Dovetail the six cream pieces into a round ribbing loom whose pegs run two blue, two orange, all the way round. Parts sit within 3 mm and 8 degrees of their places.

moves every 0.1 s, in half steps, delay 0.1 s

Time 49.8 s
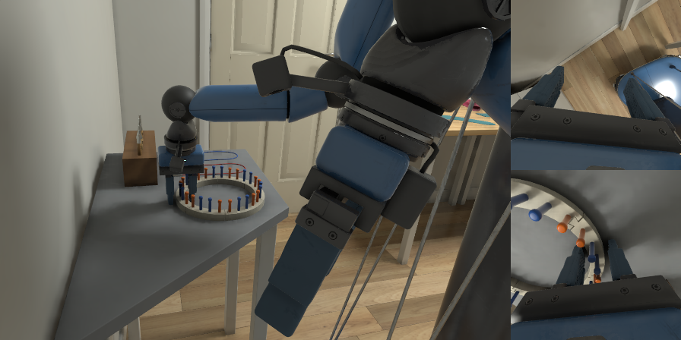C522 R463597437497599511404500472038e543525431 L511549306467594493542521588094e600526330

R508430499499500504500
R521408497498500512500
R539402497494498521500
R560412494491498531500
R564430493488498533500
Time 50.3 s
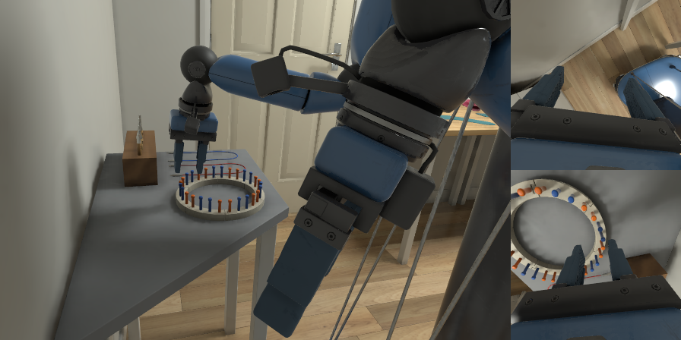C522 R471575436481598507405484472038e561528431 L510549306467594493543521588094e600526330

R550450494491498527500
R529470497495500517500
R511488498497500508500
hold
hold
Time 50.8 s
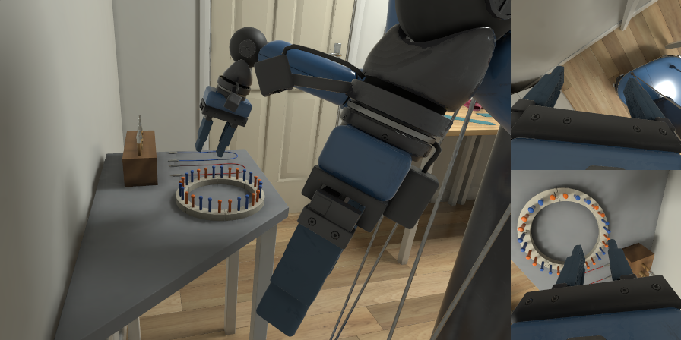C522 R478567436468595502409469472038e575527431 L511549306467594493542521588094e600526330

hold
hold
hold
hold
hold
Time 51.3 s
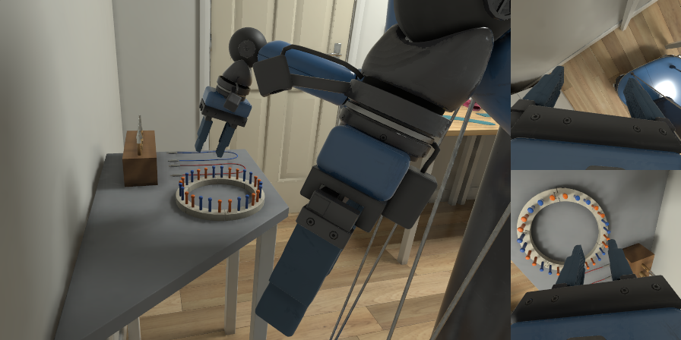C522 R478567436468595501409469472038e575527431 L511549306467594493542521588094e600526330

hold
hold
hold
hold
hold
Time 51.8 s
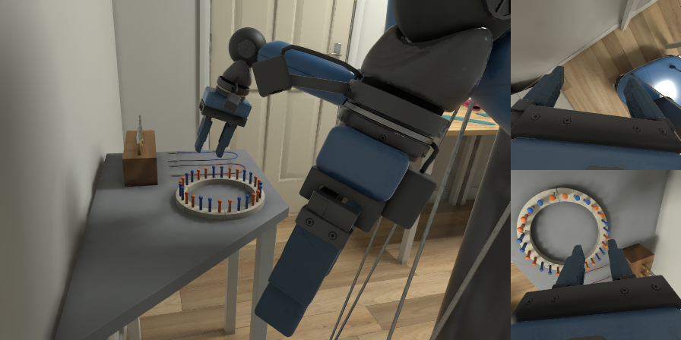C522 R478567436468595501409469472038e575527431 L511549306467594493542521588094e600526330

hold
hold
hold
hold
hold
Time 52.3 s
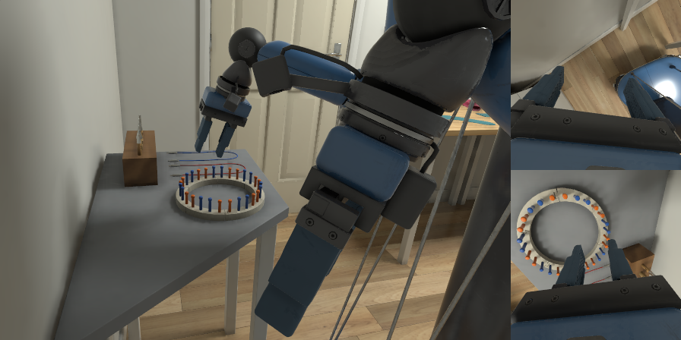C522 R478567436468595501409469472038e575527431 L511549306467594493542521588094e600526330

done
